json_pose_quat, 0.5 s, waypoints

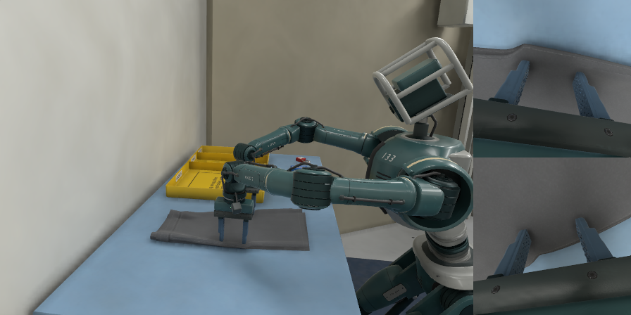R 548 -97 27, 0 2 -100, 100 0 0, 60. L 547 113 25, 1 0 -100, 100 -1 1, 58. Base. Camera 390 1132 555, 14 -95 -26, -99 -15 2
{"right": {"position": [0.548, -0.097, 0.027], "rotation": [0.006, -0.708, -0.706, -0.007], "gripper": 0.060}, "left": {"position": [0.547, 0.113, 0.025], "rotation": [0.004, 0.710, 0.705, 0.004], "gripper": 0.058}, "base": [0.000, 0.000, 0.000]}

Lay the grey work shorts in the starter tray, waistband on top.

{"right": {"position": [0.547, -0.097, 0.018]}, "left": {"position": [0.547, 0.113, 0.016], "gripper": 0.061}}
